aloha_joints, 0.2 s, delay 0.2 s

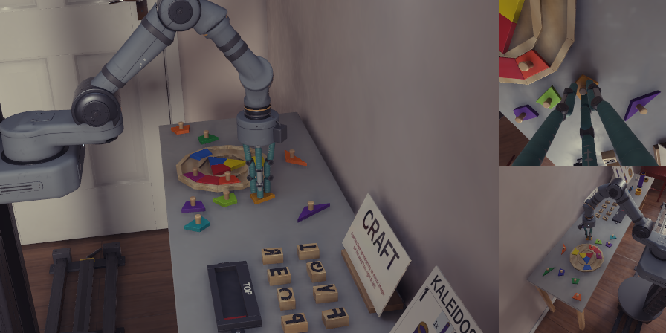R joints 7 -7 38 107 -10 41 60, 580 -14 27, 0 0 -100, 94 34 0, 23. Torso joints 669. Base. Camera 361 -1575 872, 11 89 -44, 99 -15 -4
[0.119, -0.129, 0.656, 1.876, -0.180, 0.713, 1.043, 0.18, 0.669, 0.000, 0.000, 0.000]

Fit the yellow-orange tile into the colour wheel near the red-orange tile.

[0.118, -0.128, 0.666, 1.881, -0.174, 0.693, 1.049, 0.18, 0.669, 0.000, 0.000, 0.000]
